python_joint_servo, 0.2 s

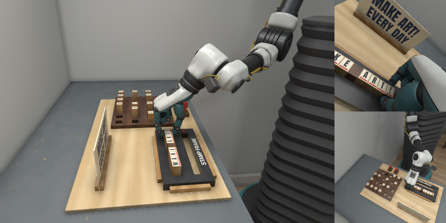R joints 19 5 69 -23 -62 51, 529 -347 47, 0 0 -100, 70 -71 0, 8, tips 15 31 124, 15 61 125, 7 45 63, -10 42 56, -22 42 51. Torso joints 448. Base. Camera 968 -14 387, -71 -54 -45, -62 79 3
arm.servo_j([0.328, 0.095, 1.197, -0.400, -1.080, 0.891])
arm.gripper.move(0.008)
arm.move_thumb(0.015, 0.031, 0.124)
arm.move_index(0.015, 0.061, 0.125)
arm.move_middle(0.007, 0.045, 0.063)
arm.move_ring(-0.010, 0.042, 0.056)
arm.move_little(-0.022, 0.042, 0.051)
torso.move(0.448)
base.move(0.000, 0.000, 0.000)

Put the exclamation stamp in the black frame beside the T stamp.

arm.gripper.move(0.009)
arm.move_thumb(0.015, 0.029, 0.124)
arm.move_index(0.015, 0.063, 0.125)
arm.move_little(-0.021, 0.042, 0.051)
base.move(0.000, 0.000, 0.001)
